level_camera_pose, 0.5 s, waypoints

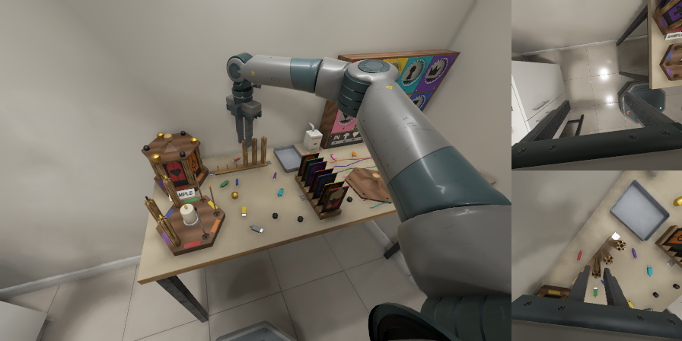R -42 394 603, 0 100 0, 72 0 -69, 32. L -625 232 157, 0 100 0, 96 0 28, 128. Base. Head -16 42. Camera 527, 0 67 74, 100 0 0
R490599401500600500572500431032 L344558289500600500596500528128 B500500500 E500500

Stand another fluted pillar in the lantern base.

R489602401500600500572500431032
